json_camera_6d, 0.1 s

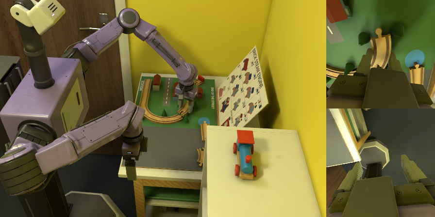R -93 182 1154, 1 76 65, -11 65 -75, 94. L 107 -2 1689, 1 76 65, 88 31 -37, 40. Base. Camera 1882, -1 -76 -65
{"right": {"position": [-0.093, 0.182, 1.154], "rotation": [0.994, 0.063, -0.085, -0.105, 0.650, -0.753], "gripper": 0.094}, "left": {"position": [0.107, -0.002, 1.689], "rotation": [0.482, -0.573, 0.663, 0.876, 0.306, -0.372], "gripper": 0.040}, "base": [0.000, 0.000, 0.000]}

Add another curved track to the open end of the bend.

{"right": {"position": [-0.093, 0.181, 1.154], "rotation": [0.994, 0.063, -0.085, -0.105, 0.650, -0.753], "gripper": 0.094}, "left": {"position": [0.107, -0.001, 1.691], "rotation": [0.482, -0.573, 0.663, 0.876, 0.305, -0.373], "gripper": 0.028}, "base": [0.000, 0.000, 0.000]}
